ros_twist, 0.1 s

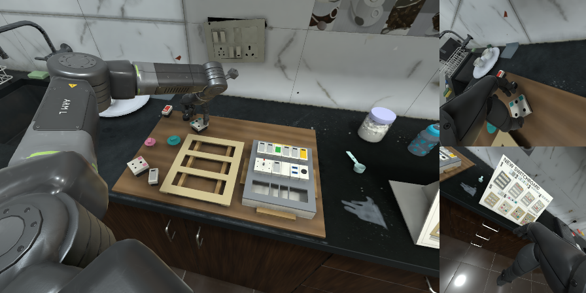R 308 -464 225, 0 0 -100, 97 24 0, 96, tips 15 -12 123, 21 106 124, 4 106 125, -13 107 122, -28 104 102. L 505 498 66, 0 0 -100, -15 -99 0, 56, tips 15 -11 124, 24 -82 125, 6 -82 125, -10 -40 66, -22 -39 60. Base. Head 38 44. Camera 68 50 545, 54 44 -71, 61 -79 -2

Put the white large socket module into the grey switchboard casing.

right_twist: {linear: {x: 0.000, y: 0.000, z: 0.000}, angular: {x: 0.00, y: 0.00, z: 0.00}}
right_gripper: {position: 0.096}
right_thumb: {thumb_x: 0.000, thumb_y: 0.000, thumb_z: 0.000}
right_index: {index_x: 0.000, index_y: 0.000, index_z: 0.000}
right_middle: {middle_x: 0.000, middle_y: 0.000, middle_z: 0.000}
right_ring: {ring_x: 0.000, ring_y: 0.000, ring_z: 0.000}
right_little: {little_x: 0.000, little_y: 0.000, little_z: 0.000}
left_twist: {linear: {x: -0.006, y: -0.003, z: -0.019}, angular: {x: 0.00, y: 0.00, z: 0.00}}
left_gripper: {position: 0.060}
left_thumb: {thumb_x: 0.000, thumb_y: 0.000, thumb_z: 0.000}
left_index: {index_x: 0.000, index_y: 0.000, index_z: 0.000}
left_middle: {middle_x: 0.000, middle_y: 0.000, middle_z: 0.000}
left_ring: {ring_x: 0.000, ring_y: 0.000, ring_z: 0.000}
left_little: {little_x: 0.000, little_y: 0.000, little_z: 0.000}
cmd_vel: {linear: {x: 0.000, y: 0.000}, angular: {z: 0.00}}
head: {pan: 0.00, tilt: 0.00}
